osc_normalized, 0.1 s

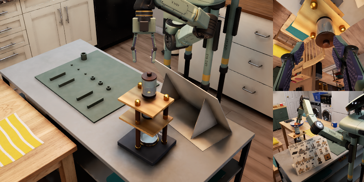R 743 188 1216, 30 24 -92, -63 78 0, 57. Base. Camera 1573 860 1828, -62 -53 -58, -65 76 -1

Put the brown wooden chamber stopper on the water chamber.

[-0.048, -0.123, -0.011, 0.000, 0.000, 0.000, -0.16, 0.000, 0.000, 0.000]
